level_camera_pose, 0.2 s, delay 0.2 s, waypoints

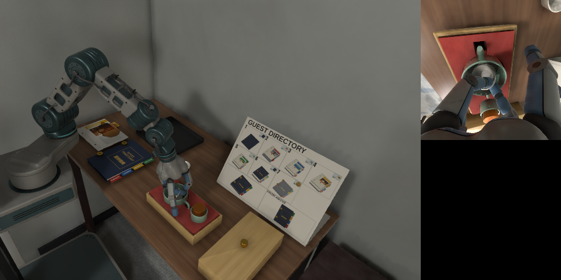R -56 794 766, 26 97 -3, 96 -26 -9, 0, tips 0 -7 156, 97 0 156, 0 8 156, -97 0 156. Base. Camera 1651, 4 59 81, 100 -7 0
R486699441526597497596474491000t500500500i500500500m500500500r500500500 B500500500

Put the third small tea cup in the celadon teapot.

R486698441526597497596474491005t500495500m500505500r499500500
